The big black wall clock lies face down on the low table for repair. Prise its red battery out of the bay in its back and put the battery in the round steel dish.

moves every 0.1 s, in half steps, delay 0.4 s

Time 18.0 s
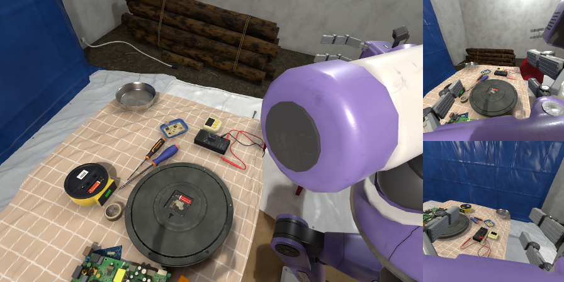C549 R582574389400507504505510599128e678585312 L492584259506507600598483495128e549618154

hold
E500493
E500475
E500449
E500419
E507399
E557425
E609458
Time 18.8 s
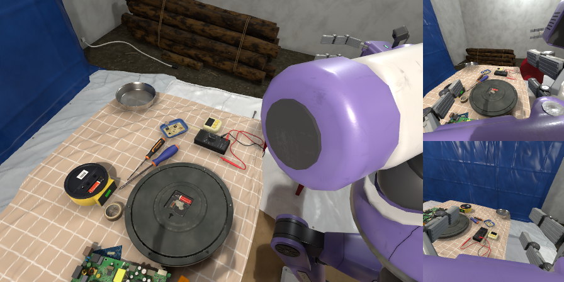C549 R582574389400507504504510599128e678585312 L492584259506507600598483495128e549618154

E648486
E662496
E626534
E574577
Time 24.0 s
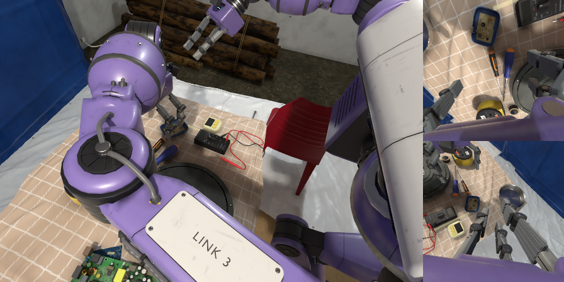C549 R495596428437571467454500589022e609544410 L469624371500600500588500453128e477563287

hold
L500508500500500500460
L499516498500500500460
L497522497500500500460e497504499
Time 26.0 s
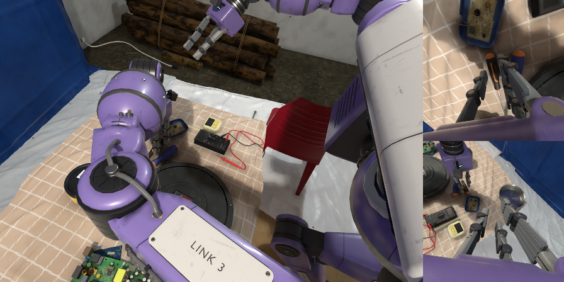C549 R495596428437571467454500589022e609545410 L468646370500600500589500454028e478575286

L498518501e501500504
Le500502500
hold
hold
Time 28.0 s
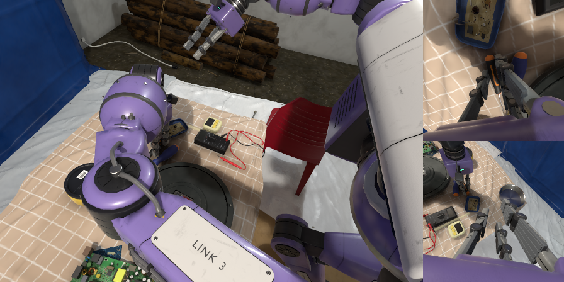C549 R496596428437571467454500589022e609545410 L468648370500600500589500454019e478576287

L499444498500508500500
L503430495500510500500
L510428478500510500500e479458473
L520440456500510500500e468462451
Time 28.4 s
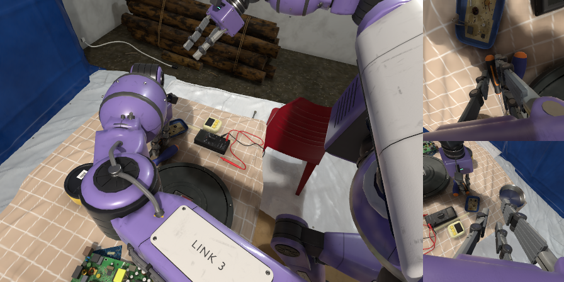C549 R495596428437571467454500589022e609545410 L468645370500600500588500453019e477575286

L530464434499508498500e461478435
L539488417497506499500
L543500409497506499500
L543502409499506496500
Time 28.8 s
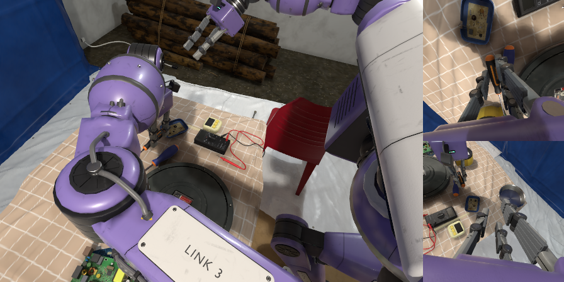C549 R495596428437571467454500589022e609545410 L469632366499600500585501447019e475569283

L543504409499504496500
L542506407497504499500e480498424
L542508407497506499500e485496431
Re499492498 L541512416497506499500
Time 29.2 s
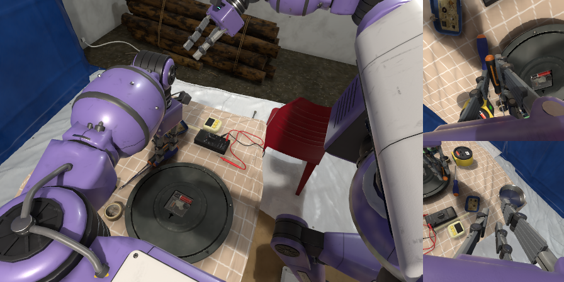C549 R496596428437571467454500589022e609545410 L478629349499600501582502443019e466566267

L529526440
L515536468
L505536488
L501528497499500498515
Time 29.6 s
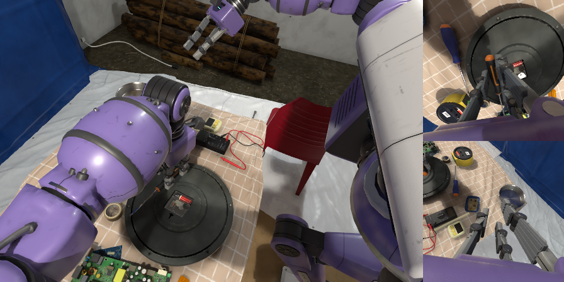C549 R495596428437571467454500589022e609544410 L488631327499600501579501439019e461566246

L502514499500500500504
L502504499500500500500
L500500500
hold
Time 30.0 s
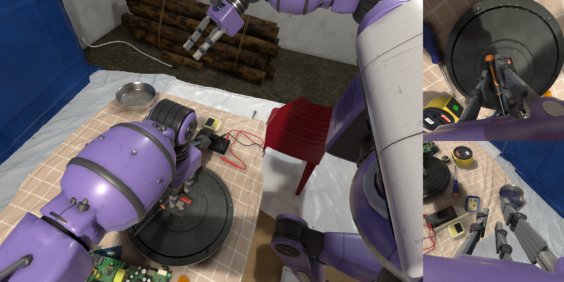C549 R495596428437571467454500589022e609544410 L489637323500600500579500439019e461569244

hold
hold
hold
hold
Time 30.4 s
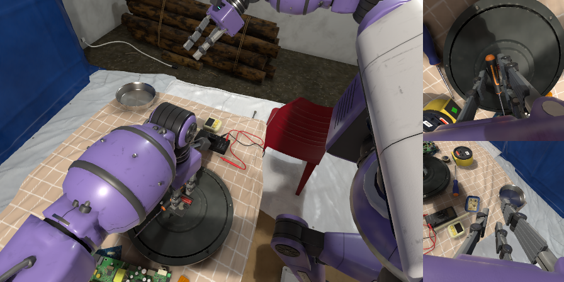C549 R495596428437571467454500589022e609544410 L490638323500600500579500439025e461571243

L500504500
L500508500
L500510500
hold
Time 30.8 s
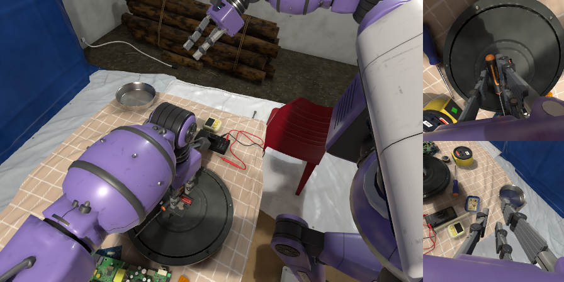C549 R496596428437571467454500589022e609544410 L490638323500600500579500439023e461571243

L500502500
L500500500500500500489
hold
hold
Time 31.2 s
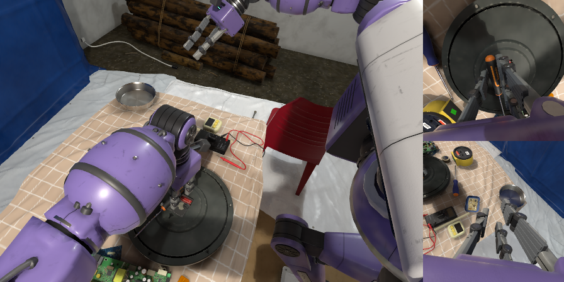C549 R495596428437571467454500589022e609544410 L490640323500600500579500439023e461571243

hold
hold
hold
hold
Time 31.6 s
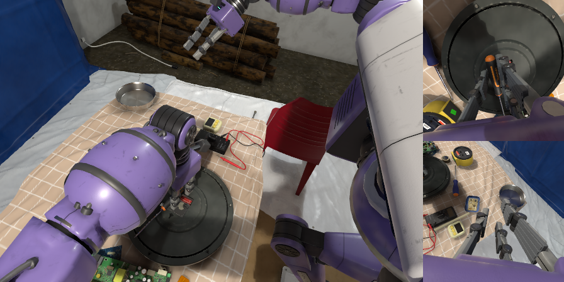C549 R496596428437571467454500589022e609544410 L490640323500600500579500439019e461572243

L500500500500500500490
hold
hold
hold
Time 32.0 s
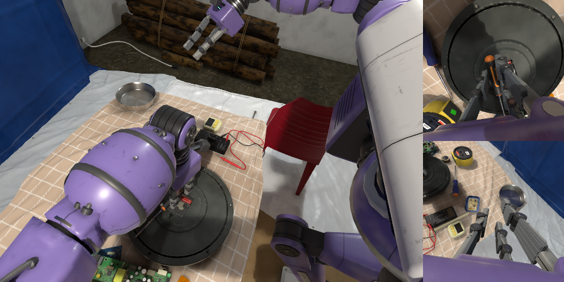C549 R496596428437571467454500589022e609544410 L490640323500600500579500439018e461572243

hold
hold
hold
hold
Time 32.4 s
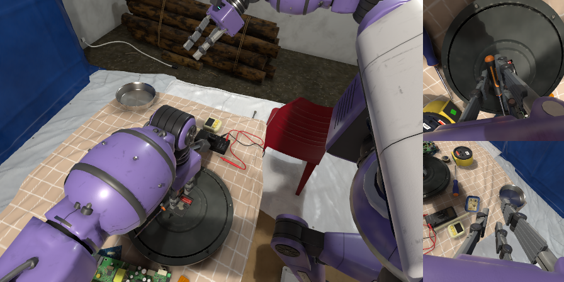C549 R496596428437571467454500589022e609544410 L490640323500600500579500439018e461572243

hold
L501500502
hold
hold
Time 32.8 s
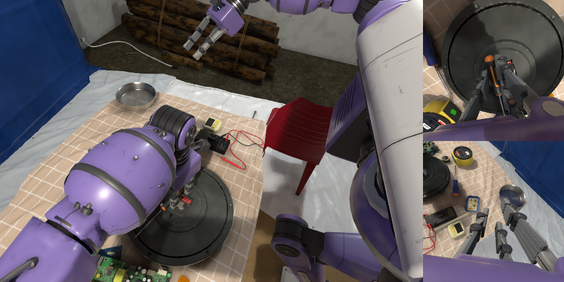C549 R495596428437571467454500589022e609544410 L490640323500600500579500439018e461572243

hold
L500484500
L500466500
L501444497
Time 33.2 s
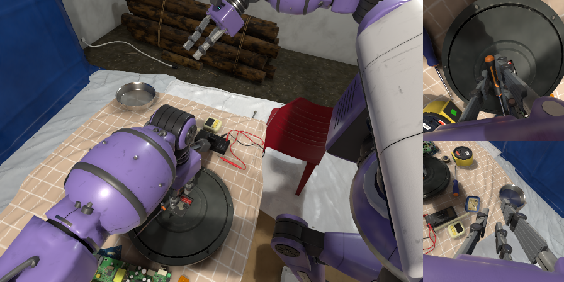C549 R495596428437571467454500589022e609544410 L490640323500600500579500439018e461572244

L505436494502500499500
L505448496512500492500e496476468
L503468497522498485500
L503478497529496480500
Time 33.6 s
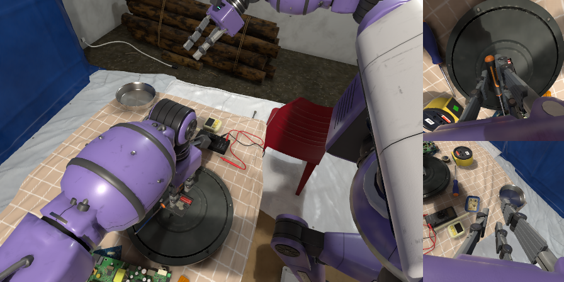C549 R495596428437571467454500589022e609544410 L490635323500600500579500439019e461570244

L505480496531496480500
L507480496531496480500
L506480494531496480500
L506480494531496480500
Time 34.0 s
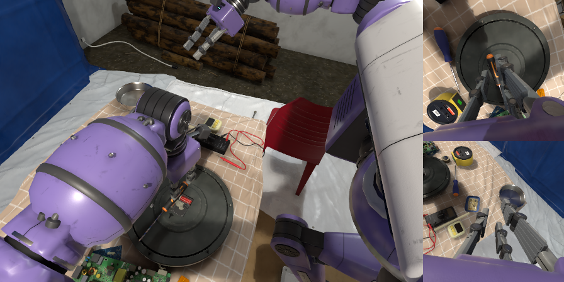C549 R496596428437571467454500589022e609544410 L491624322509598515580502440020e460567232

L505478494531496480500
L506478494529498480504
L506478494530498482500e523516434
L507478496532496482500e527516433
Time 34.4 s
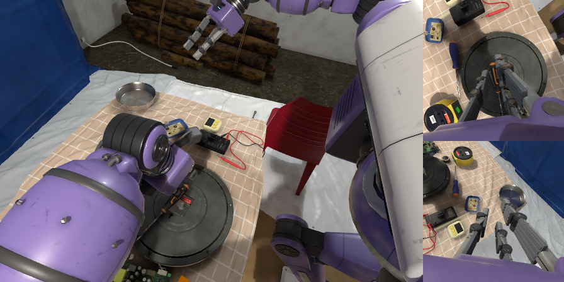C549 R495596428437571467454500589022e609544410 L492620321522590538582504443008e462572215

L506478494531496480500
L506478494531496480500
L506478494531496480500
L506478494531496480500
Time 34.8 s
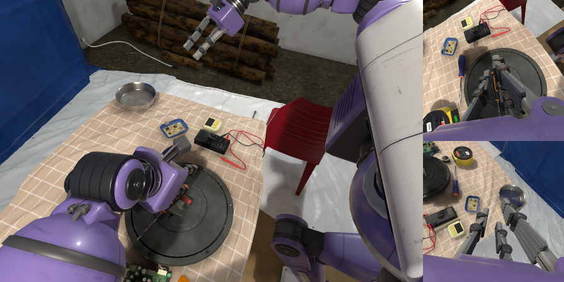C549 R496596428437571467454500589022e609543410 L494614319533575558584505446012e467576200

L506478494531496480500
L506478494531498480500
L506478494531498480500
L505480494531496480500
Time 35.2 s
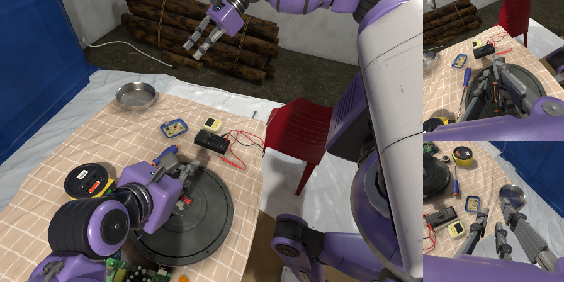C549 R496596428437571467454500589022e609543410 L495609318540553574587504450012e474582188

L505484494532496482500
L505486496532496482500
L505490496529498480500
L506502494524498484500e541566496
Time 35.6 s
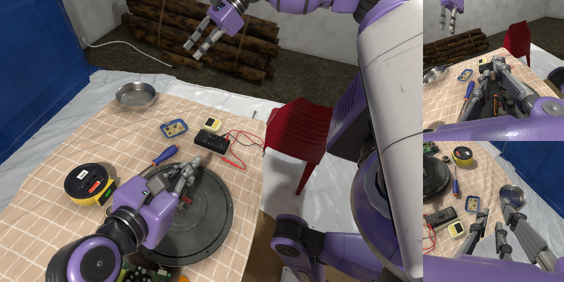C549 R496596428437571467454500589022e609543410 L496605317544532584588503453012e480589182

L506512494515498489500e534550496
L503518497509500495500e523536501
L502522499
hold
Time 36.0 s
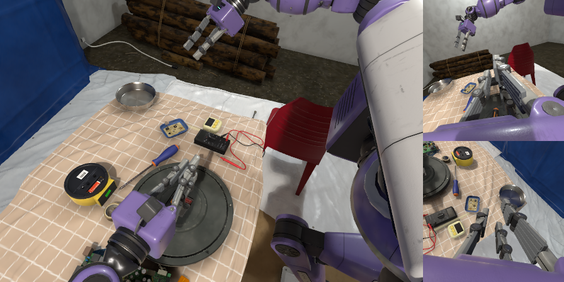C549 R495596428437571467454500589022e609543410 L497602315544506590590501456012e489604179

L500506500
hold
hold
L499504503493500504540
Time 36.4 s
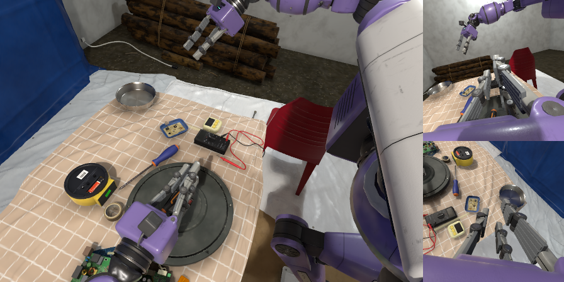C549 R495596428437571467454500589022e609544410 L497606315544500590590500456012e494612178

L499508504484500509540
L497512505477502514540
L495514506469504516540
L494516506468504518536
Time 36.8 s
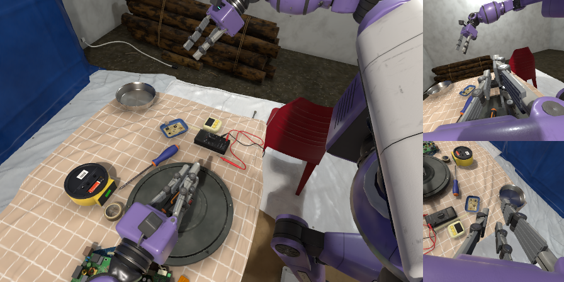C549 R496596428437571467454500589022e609544410 L497607315544500590590500456012e495613179

L494518506466502519500
L495518506466502519500
L495516506467502521500
L494518506466504519500
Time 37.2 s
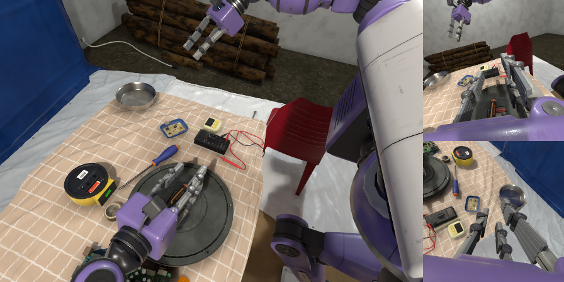C549 R495596428437571467454500589022e609544410 L497609316544522587589501454051e486601179

L494518506468504518500
L494516506468502518500
L494516506466502519500
L494516506467502521500
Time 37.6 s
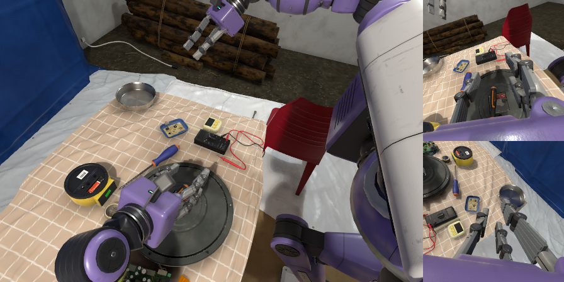C549 R496596428437571468454500589022e609544410 L495614318540552575587503452060e475583187

L494516506469502520500
L493516504468504518500
L494516506466504519500
L495516506466502519500e477468579
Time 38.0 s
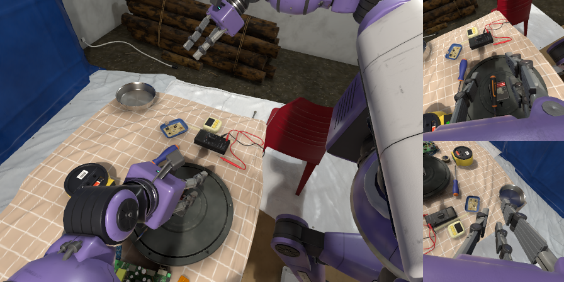C549 R496596428437571468454500589022e609544410 L494617319534571561586503450060e470578195

L495516506466502519500
L494516506468504518500
L494516506468504518500
L495516504469502520500
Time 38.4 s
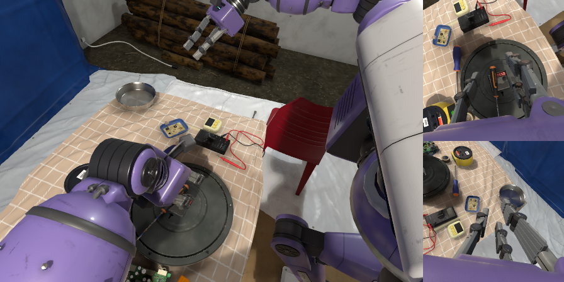C549 R495596428437571467454500589022e609544410 L492622320522590538585502447060e462571214

L495514506469502520500
L495510506473502515500
L497508503480502510500
L498504501
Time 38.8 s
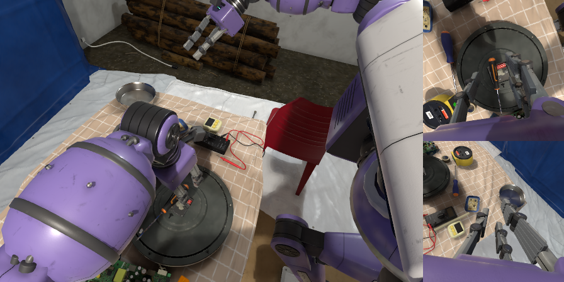C549 R495596428437571468454500589022e609544410 L491625321509599515583501444060e460566232

L500502500499500503500
hold
hold
L500506500500500500469
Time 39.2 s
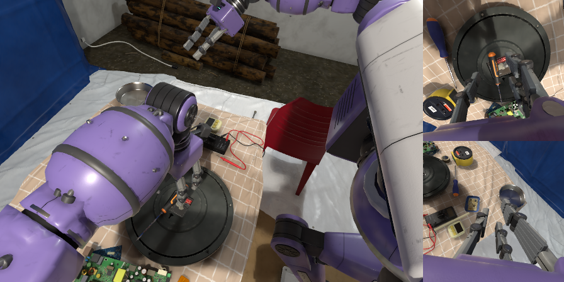C549 R495596428437571467454500589022e609544410 L490627322500600500582500443060e460563243

L500514500500502500500
L502522499
L502526499e500508500
L501528497500502500500
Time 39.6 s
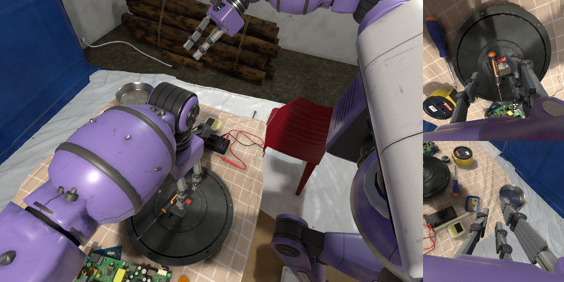C549 R496596428437571467454500589022e609544410 L490627322500600500582500443060e460563243

L501526497
L502522499
L500520500
L500520500
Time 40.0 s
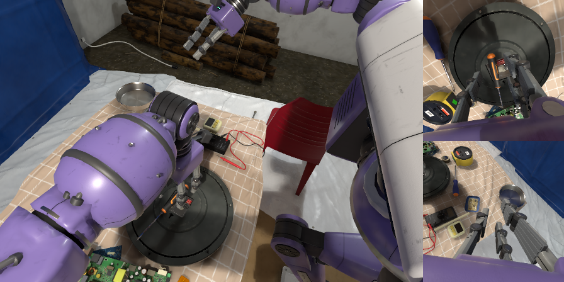C549 R495596428437571467454500589022e609544410 L490632322500600500582500442046e460565243

L500520500
L500516500
L500512500
hold
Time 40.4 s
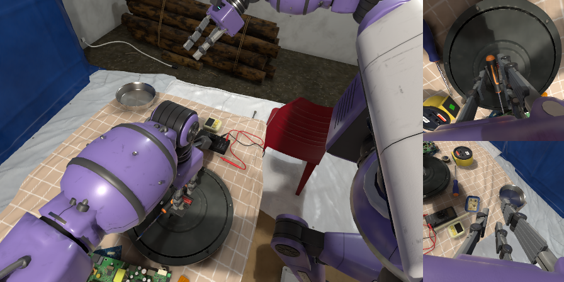C549 R496596428437571467454500589022e609544410 L490637322500600500581500442029e461568243

hold
L500500500500500500490
L500500500500500500483
hold
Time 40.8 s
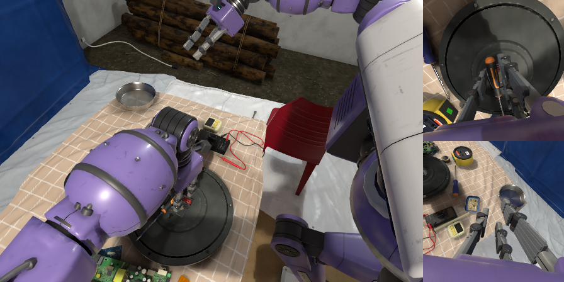C549 R496596428437571467454500589022e609544410 L491640322500600500581500442029e461570243

hold
hold
hold
hold
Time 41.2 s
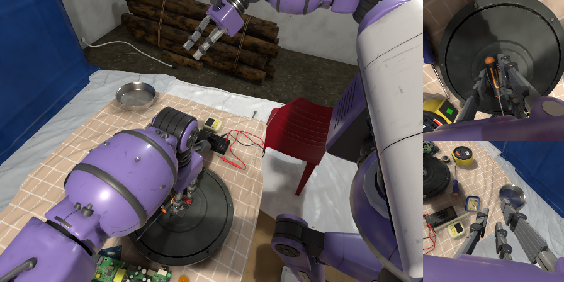C549 R496596428437571467454500589022e609544410 L491640322500600500581500442027e461570243

hold
L500484500500500500490
L500466500
L501446497
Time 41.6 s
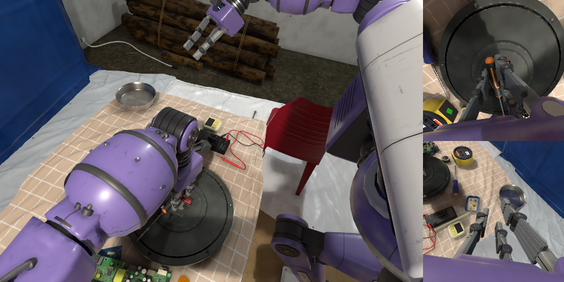C549 R496596428437571467454500589022e609544410 L491640322500600500581500442018e461570243

L503436497501500497500e498460492
L503448497512498492500
L503466497523498486500
L503478497530498482500
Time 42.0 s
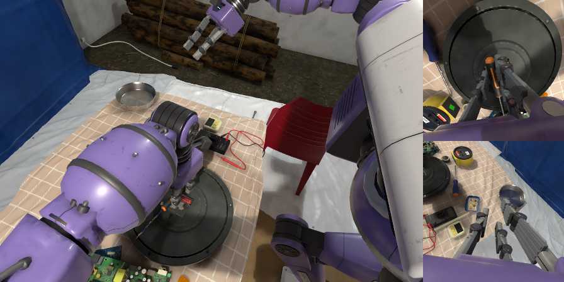C549 R496596428437571467454500589022e609544410 L491635321500600500581500442018e461569243

L505480496531498480500
L505478496531496480500
L505478496531496480500
L507478496532498482500
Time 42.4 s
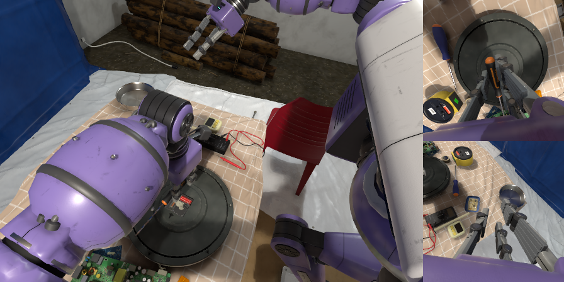C549 R496596428437571467454500589022e609544410 L491624321508598515582502443018e460565231

L507478496532498482500
L505478494531496480500e522514430
L505478494531496480500
L505476494532498482500
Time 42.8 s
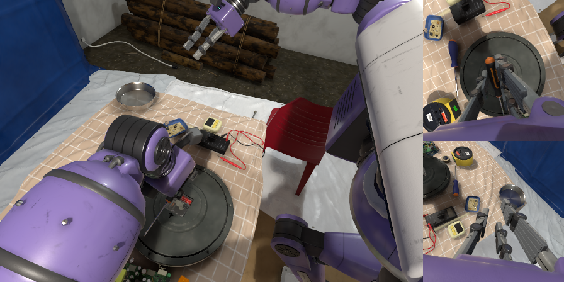C549 R496596428437571467454500589022e609544410 L493620320520591535584503445018e461569218

L507478496530498482500
L505478496530496482500
L505476494532496482500
L506476494532498482500
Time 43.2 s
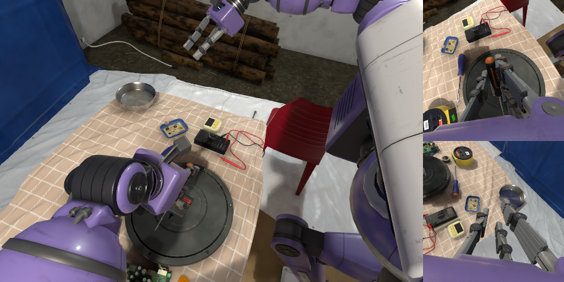C549 R496596428437571467454500589022e609544410 L494614319532574559586503448018e467574199

L506478494532498482500
L505478494531498480500
L505478494531498480500
L505480496532498482500
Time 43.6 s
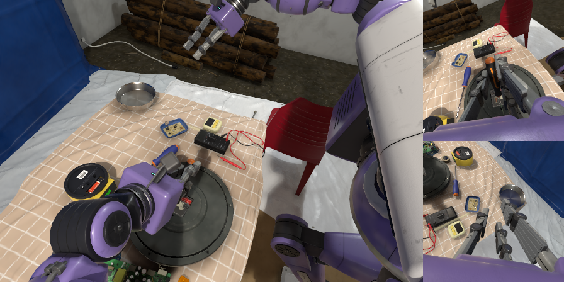C549 R496596428437571467454500589022e609544410 L495609318540554574587503451018e474580187

L505482496532496482500
L505484496532496482500
L505488496530498482500
L505500496524500484500
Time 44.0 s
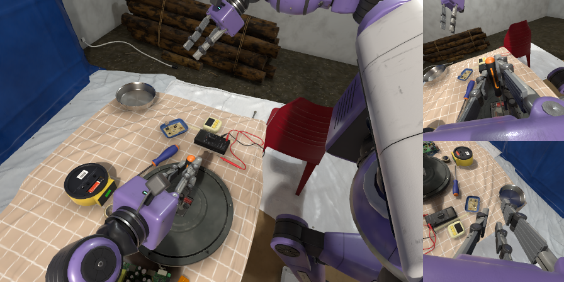C549 R496596428437571467454500589022e609544410 L496605316544532584588502453018e479587182

L505512494517498488500e534554502
L503520497509498495500
L502522499
L502514499
